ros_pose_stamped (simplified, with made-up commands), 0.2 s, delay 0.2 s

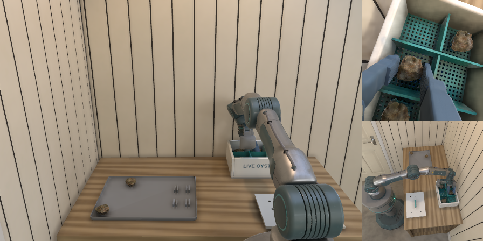R 760 213 75, 15 -40 -90, -94 -34 0, 45. Base. Camera -646 42 755, 87 35 -35, 37 -93 -2
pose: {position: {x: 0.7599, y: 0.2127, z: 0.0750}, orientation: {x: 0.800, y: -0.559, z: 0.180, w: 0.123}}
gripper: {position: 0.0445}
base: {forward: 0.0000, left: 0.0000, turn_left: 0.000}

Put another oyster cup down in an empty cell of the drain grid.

pose: {position: {x: 0.7584, y: 0.2126, z: 0.0714}, orientation: {x: 0.800, y: -0.559, z: 0.180, w: 0.124}}
gripper: {position: 0.0595}
